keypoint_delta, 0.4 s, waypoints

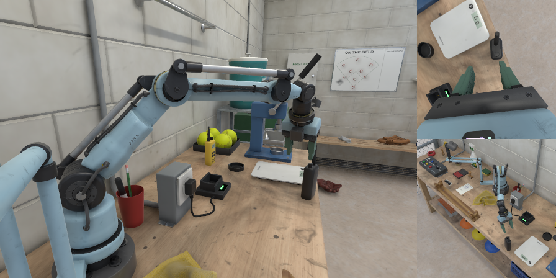R 289 240 682, 21 92 34, 81 4 -59, 56. Camera 412, 0 28 96, 100 0 0

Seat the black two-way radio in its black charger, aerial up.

R525517505517505492507500479
